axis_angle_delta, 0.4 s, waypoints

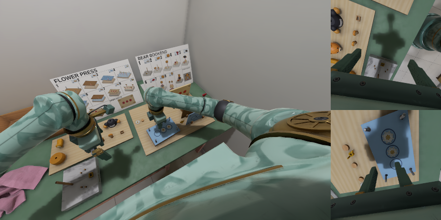R 407 -144 915, 0 -1 -100, -100 -1 0, 42. L 356 102 1034, 0 0 -100, -100 -10 0, 110. Base. Camera 109 -35 1440, 54 -28 -79, -46 -89 0

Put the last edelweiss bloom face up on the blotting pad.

right position: 10.1 8.6 -0.5; rotation: 0.00 0.06 -1.00 0.5
left position: 0.1 0.0 0.0
base: 0.0 0.0 0.0
